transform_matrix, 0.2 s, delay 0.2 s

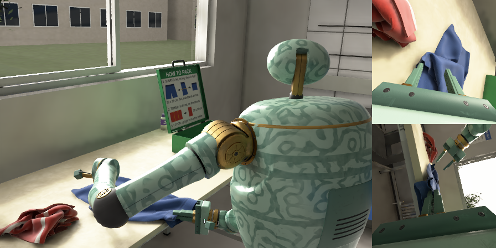R 385 200 21, 65 76 0, 1 0 100, 3. L 529 434 76, 66 -8 -75, 51 -68 52, 53. Base. Camera -643 761 684, 84 -48 -27, -49 -87 3
right matrix: -0.763 0.010 0.647 0.385 0.647 -0.003 0.763 0.200 0.010 1.000 -0.005 0.021; gripper: 0.003
left matrix: 0.553 0.514 0.656 0.529 0.726 -0.684 -0.076 0.434 0.409 0.518 -0.751 0.076; gripper: 0.053
base: 0.000 0.000 0.000

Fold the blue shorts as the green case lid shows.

right matrix: -0.762 0.010 0.647 0.385 0.647 -0.002 0.762 0.200 0.009 1.000 -0.005 0.020; gripper: 0.000
left matrix: 0.646 0.417 0.640 0.497 0.595 -0.800 -0.079 0.429 0.479 0.432 -0.764 0.109; gripper: 0.070
